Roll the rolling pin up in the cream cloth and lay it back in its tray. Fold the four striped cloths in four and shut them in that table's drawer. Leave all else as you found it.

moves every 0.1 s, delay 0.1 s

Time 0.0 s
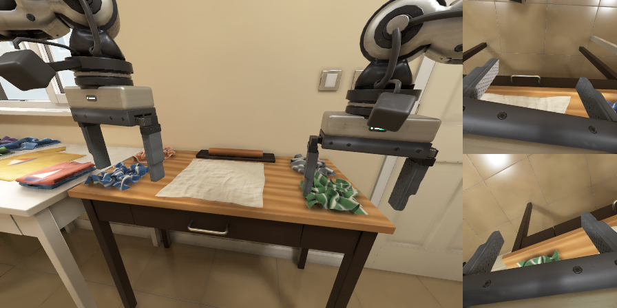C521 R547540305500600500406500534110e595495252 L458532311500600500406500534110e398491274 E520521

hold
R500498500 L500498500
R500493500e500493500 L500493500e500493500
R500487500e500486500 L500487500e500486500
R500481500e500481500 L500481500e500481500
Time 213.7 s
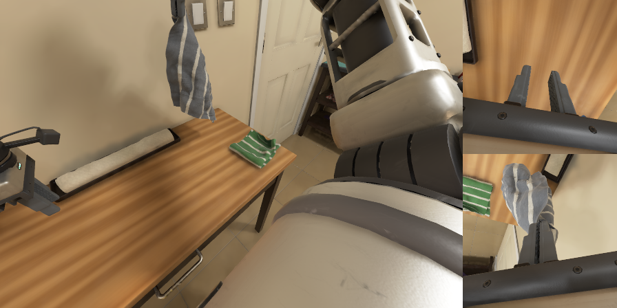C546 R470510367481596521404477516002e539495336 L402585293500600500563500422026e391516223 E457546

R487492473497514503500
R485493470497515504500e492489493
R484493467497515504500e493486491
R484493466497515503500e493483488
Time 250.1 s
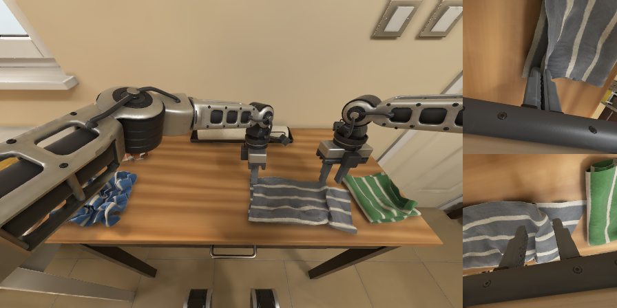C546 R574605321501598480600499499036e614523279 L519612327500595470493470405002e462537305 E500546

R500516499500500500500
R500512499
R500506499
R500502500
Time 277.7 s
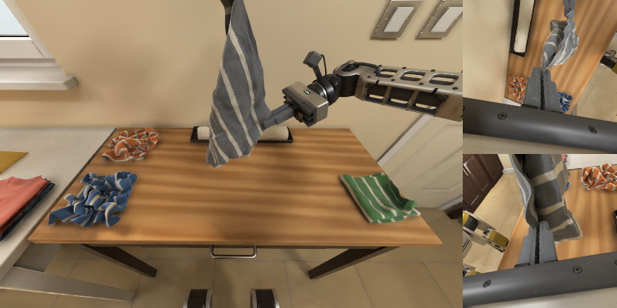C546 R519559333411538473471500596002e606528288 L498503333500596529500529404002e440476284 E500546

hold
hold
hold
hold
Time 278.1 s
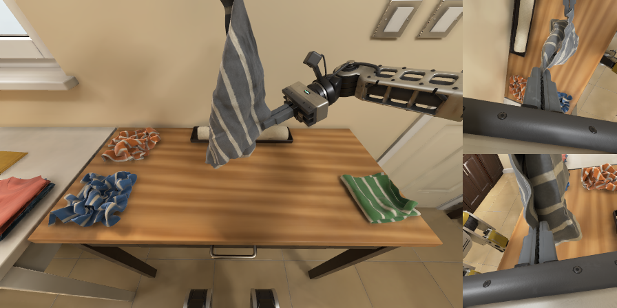C546 R519559333411538473471500596002e606528288 L498503333500596529500529404002e440476284 E500546

hold
hold
hold
hold
hold
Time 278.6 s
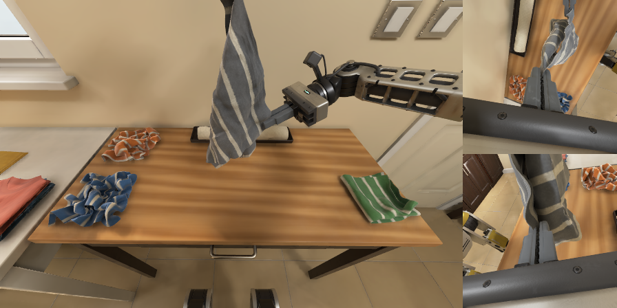C546 R519559333411538473471500596002e606528288 L498503333500596529500529404002e440476284 E500546

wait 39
R509498502502502497500 L500501501
R517495503503504493500 L501503503
R524493504504505489500 L503505504
R528493504505506487500 L503506505
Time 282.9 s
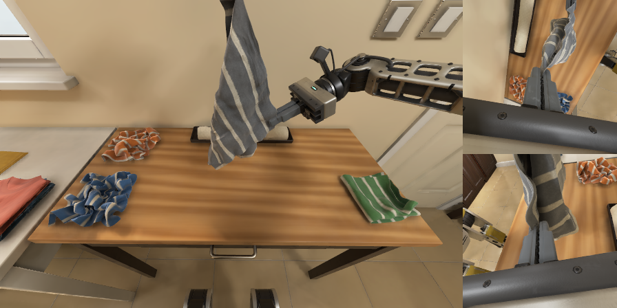C546 R526557334414547479476499597002e609524284 L499504334500596528500528404002e440477284 E500546

R532492505506507486500e512480483 L503506506501500500500
R533491505506507485500e511480482 L503506506
R533490505506507485500e508482485 L503507506
R531489505505506486500 L503508506
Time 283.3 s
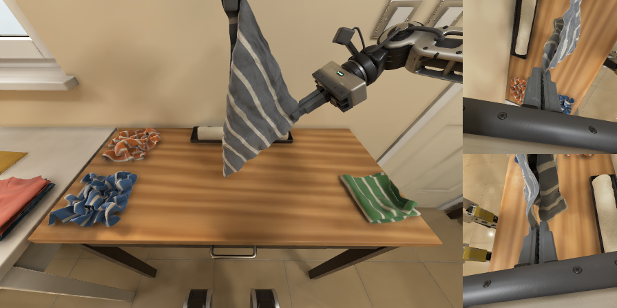C546 R540553337425566493486494599002e614516276 L500507337500596529500529404002e442478286 E500546

R529489505505506486500 L504508505
R527489505505506486500 L505508505
R526488505505506487500 L505509505
R526487505505505487500 L505510505
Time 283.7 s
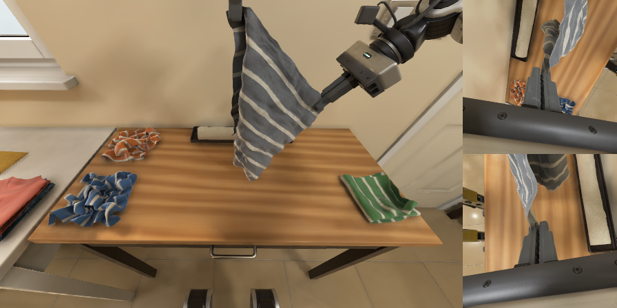C546 R551549339439579504493489599002e616512272 L502510339500596529500529404002e443479287 E500546

R525487504505505486500 L506511505
R524487504505505486500 L507511505
R523486505504505487500e498486494 L507511504
R523486505504505488500 L507511504
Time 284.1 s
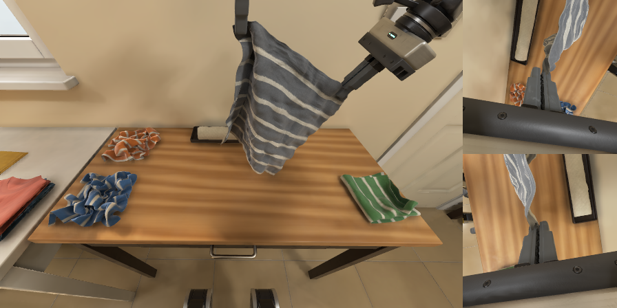C546 R562543341457589515498483598002e617507269 L505515341500596529500529404002e445481289 E500546

R522485504504504487500 L508511505
R521485504504504486500 L509512505
R520484505504504486500 L510514505
R520483505504504486500 L510514505
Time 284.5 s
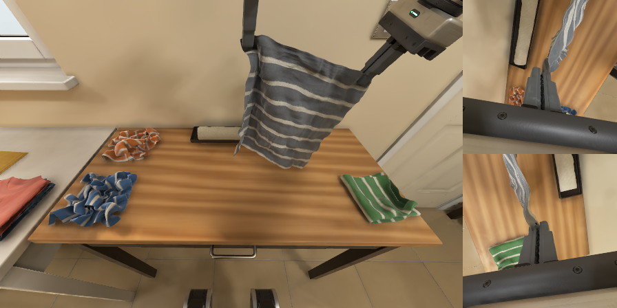C546 R572536343477595523500477597002e615502267 L508520343500596529500529404002e447484291 E500546

R520484505504504487500 L510513505
R517485504503503488500 L510512504
R514488503502503490500 L508510503
R510491502502502493500 L506508503
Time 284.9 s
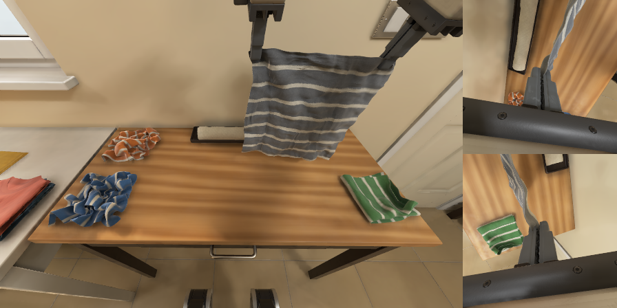C546 R581529345498596529501471596002e612496267 L513526345500596529500529404002e452487293 E500546

R506495501502501496500
L501501500
R500500500
hold
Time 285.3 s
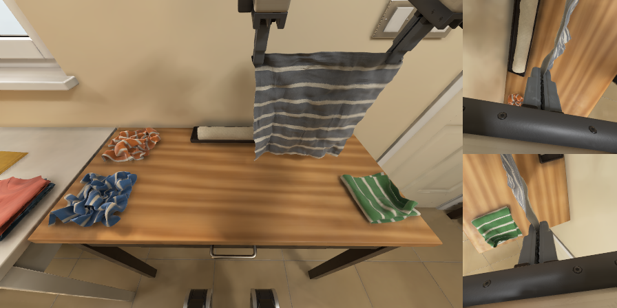C546 R582527345502595530500470595002e612496266 L514528345500596529500529404002e453488293 E500546

hold
hold
hold
hold
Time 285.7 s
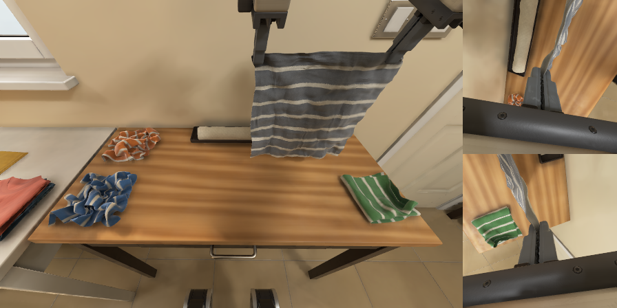C546 R582527345501595530500470595002e612496267 L514528345500596529500529404002e453488293 E500546

hold
hold
hold
hold
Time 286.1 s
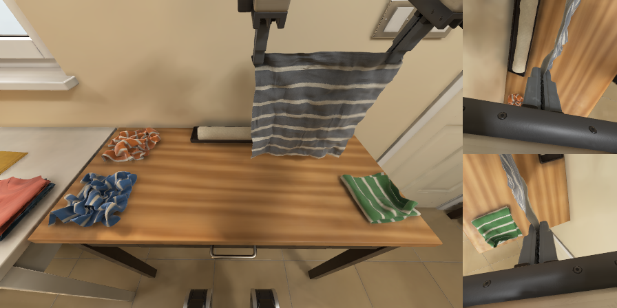C546 R582527345501595530500470595002e612496267 L514528345500596529500529404002e453488293 E500546

hold
hold
hold
hold
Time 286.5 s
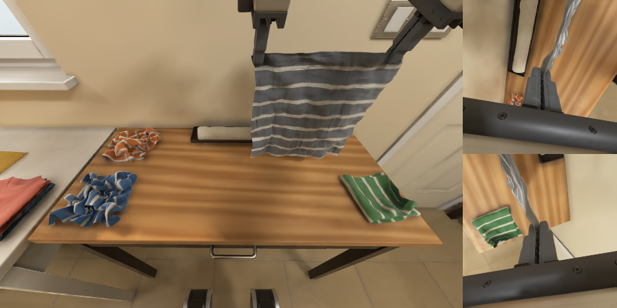C546 R582527345501595530500470595002e612496267 L514528345500596529500529404002e453488293 E500546

hold
hold
hold
R499507504498500500500 L499507503499500500500
R499515507497500500500e496500506 L499515507497500500500
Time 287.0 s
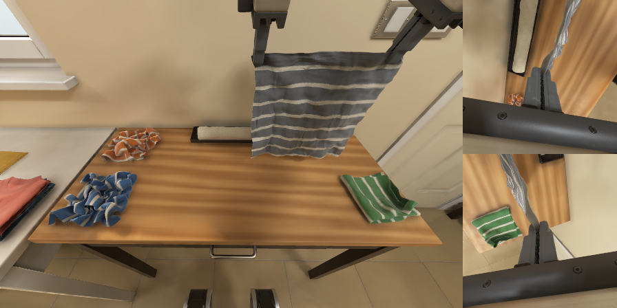C546 R582527345501595530500470595002e612496267 L514528345500596529500529404002e453488293 E500546

R499520508497500500500e496501507 L498520508497500500500
R499521505497500500500 L499522505497500500500
R499521500496500500500 L499521500496500500500
R500520496496500500500 L500520496496500500500
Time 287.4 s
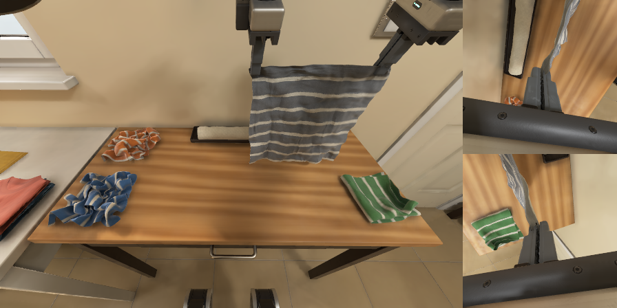C546 R582536348502597525500475597002e611497270 L513537348500597524500524403002e453493297 E500546

R500520491496500500500 L500520491496500500500
R500520487496500500500 L500520487496500500500
R500521485496500500500 L500520485496500500500
R500522484495500500500 L500521484495500500500
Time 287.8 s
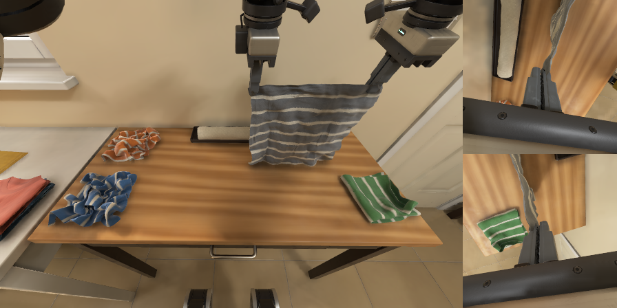C546 R581544344502598519500481598002e613499270 L513544344500598519500519402002e451495298 E500546

R500523481495500500500 L500523481494500500500
R501524478495500500500 L500524478494500500500e494503502
R501525474494500500500 L500525474494500500500e493503502
R500526471493500501500 L500525471494500500500
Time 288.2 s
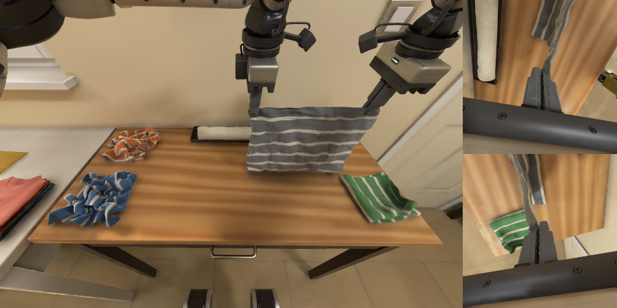C546 R582554336502599512500488599002e617504266 L513555336500599511500511401002e448497299 E500546

R499526469493500501500e512518489 L500526468493500500500
R500526468493500500500e511518489 L500526467493500500500
R501525468493500500500e509514488 L500525467493500500500
R500524467492500500500e509515488 L500523468492500500500
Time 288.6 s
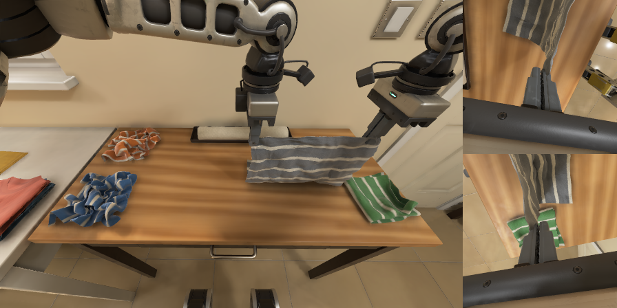C546 R582566322501600502500498600002e622511261 L513566322500600501500501400002e445500301 E500546

R500522467491500500500e508517490 L500522468491500500500
R500523468490500500500 L500522467490500500500
R500523466489501500500 L500522465489500500500
R500522465489501500500 L500521465488500500500
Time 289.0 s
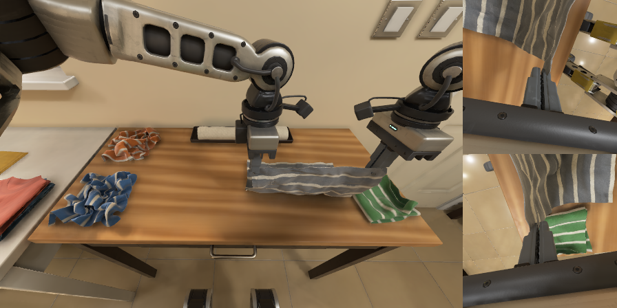C546 R582577308501599489500511599002e625517257 L513577308500599488500488401002e444505303 E500546

R500520467489500500500 L500520467488500500500
R500518470489500500500 L501518469489500500500
R500514475490500500500 L500515475491500500500
R500510481493500500500 L500511481494500500500
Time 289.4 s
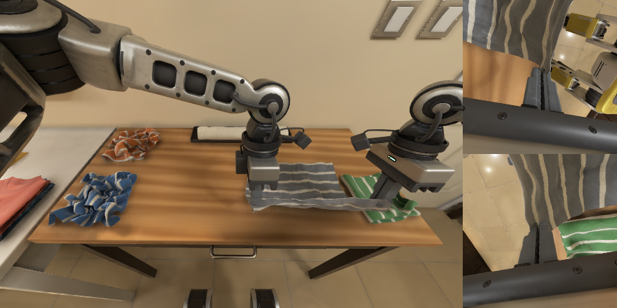C546 R582586293501596472501528596002e627522253 L513585293500596471500471404002e444513305 E500546

R500506489 L500505490496500500500
R500502497499500500500 L500501497
L500500500
hold
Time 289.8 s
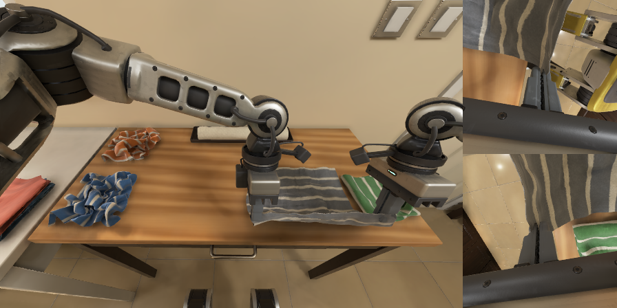C546 R582589288501594466501534594002e627524252 L513588288500594465500465406002e444516306 E500546

hold
R501498511 L501498512501500500500
R502497523501500500500 L501497525502500500500
R502496532502500500500 L502496534502500500500
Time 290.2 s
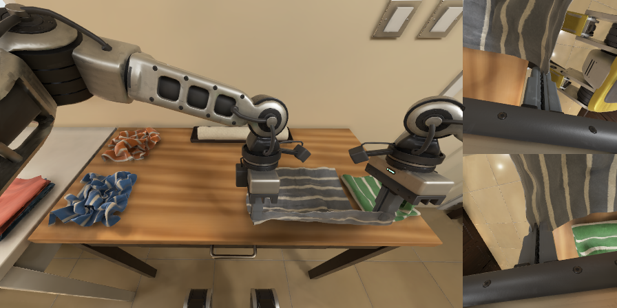C546 R582588290501594466501534594002e627523254 L514588290500594465500465406002e444516306 E500546

R502495537503500500500 L502496538502500500500
R503496539503500500500 L502496539503500500500e508500500
R503498538503500500500 L502498539503500500500e511500500
R503502536 L503503537503500500500
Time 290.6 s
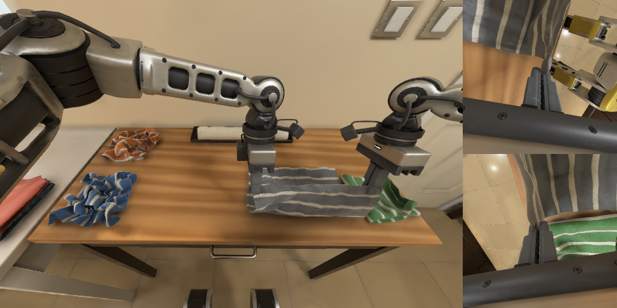C546 R583586305501595469501531595002e623519264 L515586306500595468500468405002e446517306 E500546

R504507534502500500500 L503508534503500500500
R504513532503500500500 L503514532504500500500
R504517531503500500500 L503518531504500500500
R504519528503500500500 L502520528504500500500
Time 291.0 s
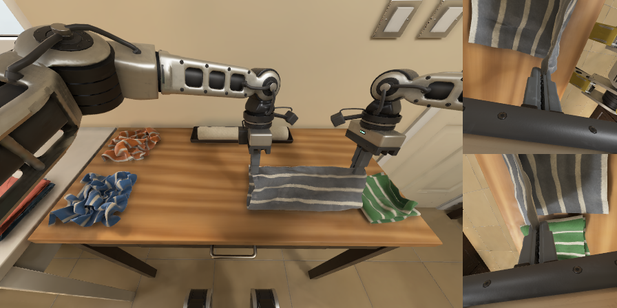C546 R584589320501596472501528596002e617519274 L516590321500596473500473404002e452520306 E500546

R503521525503500500500 L502521526504500500500
R503522522503500499500 L502522522504500500500
R503522519503500499500 L501523520504500500500
R502523517503500500500 L500524518504500500500
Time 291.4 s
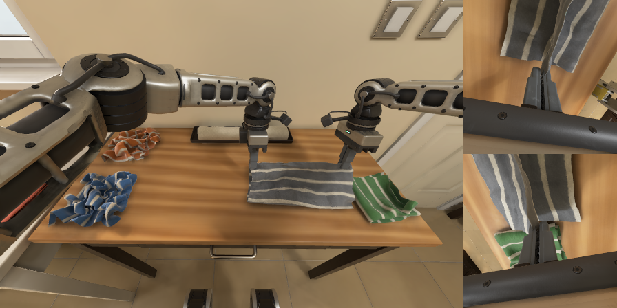C546 R586599332501597476501524597002e611522282 L517599333500598478500478402002e459528306 E500546

R502524515503500500500 L500524516504500500500
R502521513 L501521512503500500500
R501515510502500500500 L500515509503500500500
R501508505 L499508505
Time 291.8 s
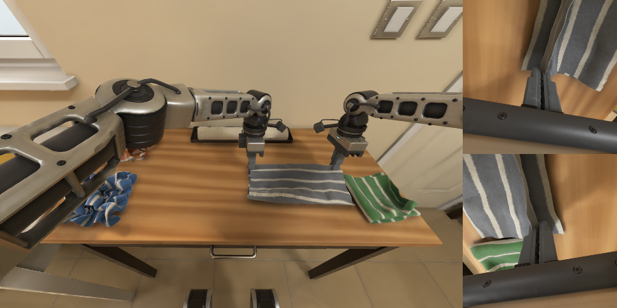C546 R586609339501598479501521598002e606528287 L517610340500599483500483401002e464536304 E500546

hold
hold
L500500500
hold
R500500500500500500512 L500500500500500500512
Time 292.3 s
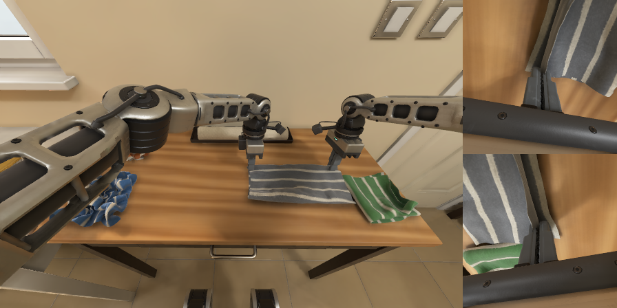C546 R587611340501598481501519598002e606529287 L517611341500599485500485401002e465536304 E500546

L500501500
R500501501500500500526 L500501501500500500514
L500501501
R499500502500499500527 L500500501
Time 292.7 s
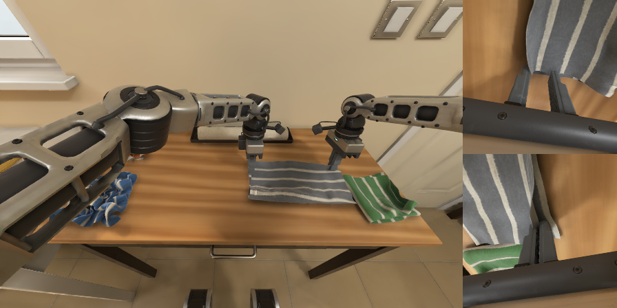C546 R587611340501598481501519598002e606529288 L517611341500599485500485401028e465537304 E500546

R499495505501499500500 L500495504502500500500
R500489508502500500500 L500489506503500500500
R500483509503500500500 L499483508504500500500
R499480508504500500504 L498480508505500500504
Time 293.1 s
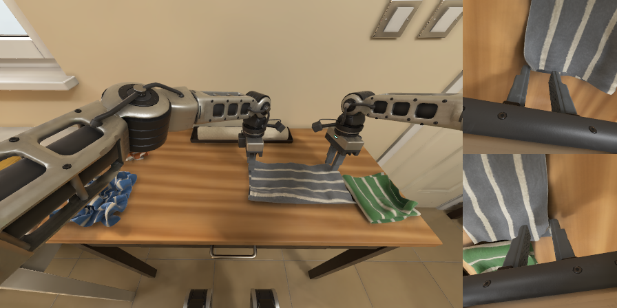C546 R587609342501598482501518598029e606528288 L517609343500599487500487401028e464535304 E500546

R497481504504502500500 L494479506504500500500
R495483500503505499503e504487494 L488479504503500501500
R490484498503508499500 L480478504503500501500
R485484496503511499503 L473477503503500502504
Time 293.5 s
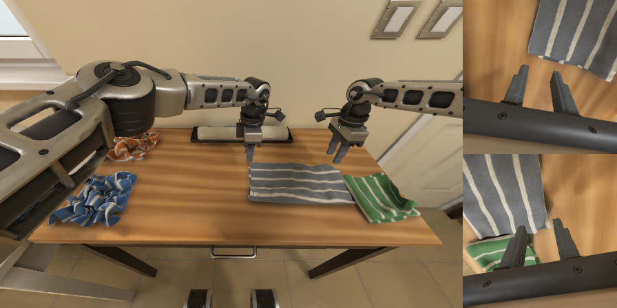C546 R585600344501599488506512599036e607522286 L513599346499600494500494400032e456526306 E500546

R482485495503514499500 L467477502503500503500
R480486494503516498503 L463478502502500503500
R478487494503517498500 L462480502501500503500e471479497
R477489494502518499503 L462482502501500504504
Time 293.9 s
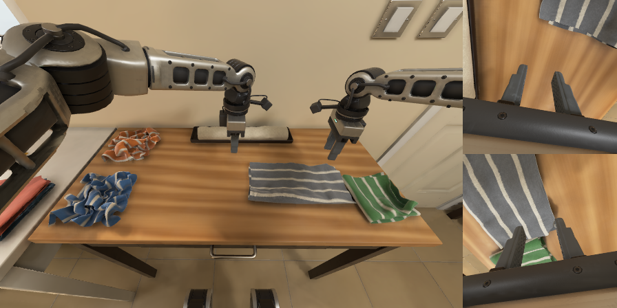C546 R576593342501600493528507596042e608518284 L498589347495600498500498400036e443516306 E500546

R478493494502518499500 L465485502501500504500
R478496493502517499500 L469488502501500503500
R479498493501516500500 L472491501500500503500
R479500494501515500503 L474493501500500503500
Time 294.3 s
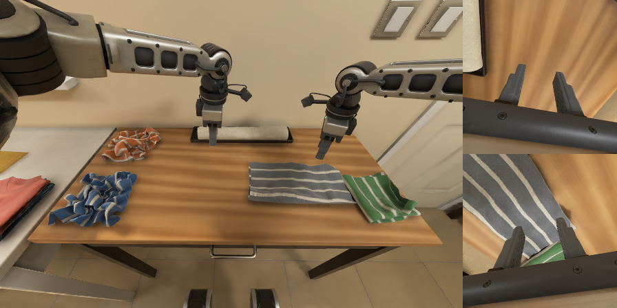C546 R568590339502600495549503587045e607516285 L485583348491600500500500400040e435511304 E500546

R477502493501516500500e492494506 L475494502500500504500
R476502493501517500500 L475494502500500504500
R475502493501518499500 L475495501500500503500
R474502492501518499503 L475496501500500503500
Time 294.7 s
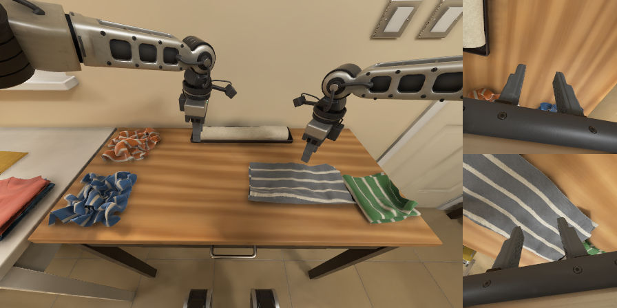C546 R558591336501600497569502572048e604514287 L473580348486599500500500400040e428509302 E500546

R473502492501518500500 L475496502499500504500
R473503492501519500500 L476496502499500504500
R474504491501519500500 L477496502500500504500
R474503491501518500504 L478496501500500504500
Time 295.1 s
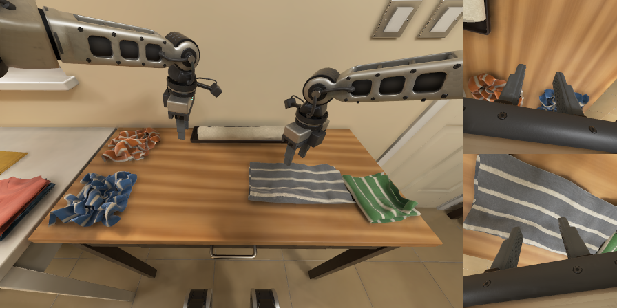C546 R546592333501600498587500550051e598513291 L462578349481598499500499400040e422508300 E500546

R474502492501517500500 L479496501500500503500
R475503493501516500500e482494509 L480497501500500503500
R477503494501515500500 L481497501500500503500e494495496
R480502494500514500503 L483497501500500503500
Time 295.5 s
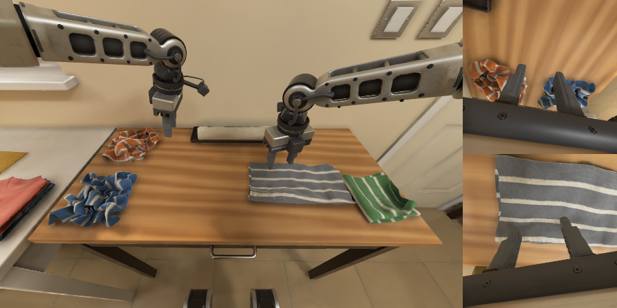C546 R533593329501600500597499523055e590510296 L452576350475597499500499400040e418506298 E500546

R482502494500513500500 L485498501500500503500
R484502495501511500500 L487498501
R486502496501509500500 L489498501500500502500
R489501496500507500500 L491499501
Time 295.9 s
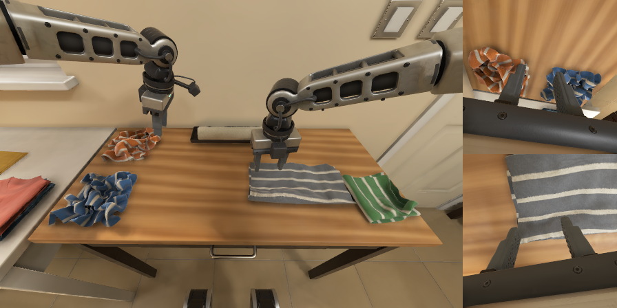C546 R526594327501600500600499506058e585510298 L446576350472596499500499400040e416506297 E500546

R495501498
R499500500500501500500
R500500500
R500500500 L500500500
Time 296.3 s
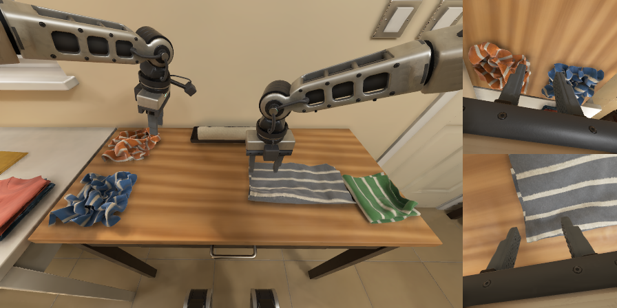C546 R523594326501600500600499499058e583510299 L443575350471596499500499400040e415506296 E500546

R500501500
R499508502
R497516503
R496523504 L500500500
R496527505
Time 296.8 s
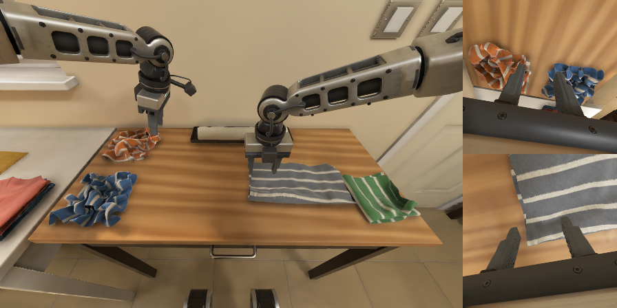C546 R523598326501600500600499499058e582512300 L443575350471596499500499400040e415506296 E500546

R495528505
R496527505
R496522504
R497517503
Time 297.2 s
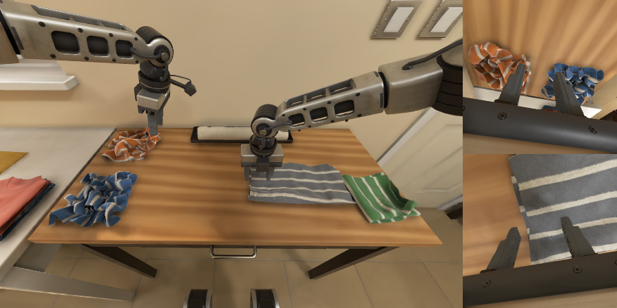C546 R521611329502600500600498499058e577521304 L443575350471596499500499400040e415505296 E500546

R498509502
hold
hold
hold
